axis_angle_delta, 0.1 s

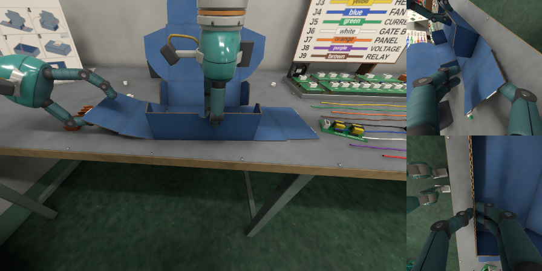R 418 -22 862, 3 0 -100, 100 -1 3, 0, tips 0 -7 144, 12 7 146, -12 7 146. L 465 228 864, 26 -77 -59, -40 47 -79, 52, tips 0 36 146, 12 -33 146, -12 -34 146. Base. Head 0 42. Camera 190 0 1022, 74 0 -67, 0 -100 0

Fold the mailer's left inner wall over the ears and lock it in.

right position: 0.0 -0.1 -0.3; rotation: -0.48 0.84 -0.26 0.3; thumb: 0.0 2.4 -1.5; index: 0.0 -1.8 -0.9; middle: 0.0 -2.0 -1.0
left position: 0.0 -0.4 0.7; rotation: 1.00 0.00 0.00 0.5; gripper: 5.1; thumb: 0.0 -0.2 0.0; index: 0.0 0.0 0.0; middle: 0.0 0.0 0.0
base: 0.0 0.0 0.0
head: 0.1 0.0
